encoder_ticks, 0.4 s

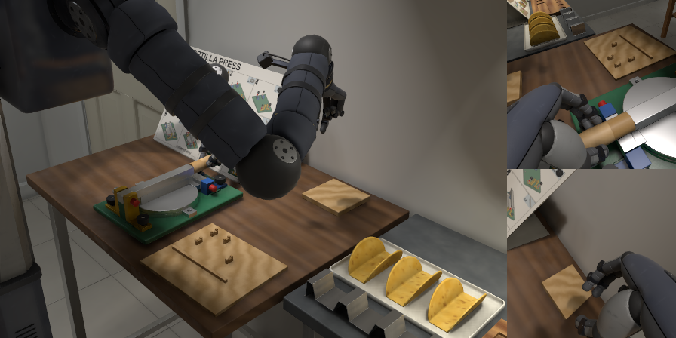R joints 20 48 -22 115 48 -71 10, 507 -250 224, 0 0 -100, 91 42 0, 32, tips 15 23 124, 24 70 125, 6 70 125, -10 40 66, -21 39 60. L joints 50 22 -77 69 104 -69 -52, 420 23 82, -46 1 -89, 4 100 -1, 24, tips 16 -25 124, 24 -64 125, 9 -64 125, -11 -43 56, -22 -42 51. Torso joints 919. Base. Camera -333 -988 699, 59 66 -46, 75 -67 0
2273,2594,1796,3357,2598,1235,2161,32,15,23,124,24,70,125,6,70,125,-10,40,66,-21,39,60,2621,2298,1168,2828,3235,1263,1458,24,16,-25,124,24,-64,125,9,-64,125,-11,-43,56,-22,-42,51,919,0,0,2048

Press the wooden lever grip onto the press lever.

2274,2594,1796,3357,2598,1234,2161,32,14,23,124,24,70,125,6,70,125,-10,40,66,-21,39,60,2621,2297,1167,2829,3233,1263,1459,35,16,-18,124,24,-72,125,11,-72,125,-11,-42,58,-21,-41,52,919,0,0,2048
